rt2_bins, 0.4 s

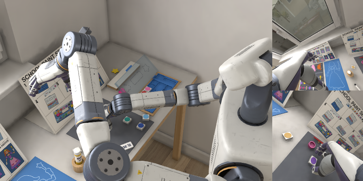R 590 -290 38, 0 0 -100, 93 -37 0, 43, tips 15 18 125, 23 76 126, 6 76 125, -10 40 66, -21 39 60. L 625 -10 518, 0 0 -100, -100 0 0, 96, tips 15 12 123, 21 -106 124, 4 -106 125, -13 -107 122, -28 -104 102. Base. Camera 204 746 1310, 16 -70 -69, -98 -21 -1

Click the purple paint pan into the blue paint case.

0 128 127 119 128 128 126 142 128 128 128 128 128 128 128 128 128 128 128 128 128 128 128 128 128 128 128 128 128 0 128 128 128 128 128 128 128 128 128 128 128 128 128 128 128 128 128 128
